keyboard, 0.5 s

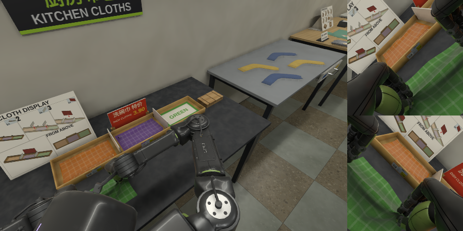R -252 680 359, 0 100 -1, -76 0 65, 1, tips 15 29 124, 20 43 123, 5 46 125, -13 47 122, -28 49 109. L -380 681 260, 0 100 0, 45 0 -90, 0, tips 15 -33 124, 20 -45 124, 4 -44 124, -13 -47 122, -28 -49 109. Base. Camera 764, -1 66 75, 100 2 0

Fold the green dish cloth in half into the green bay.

R> r29 w1 x1 L> a1 r29 w1
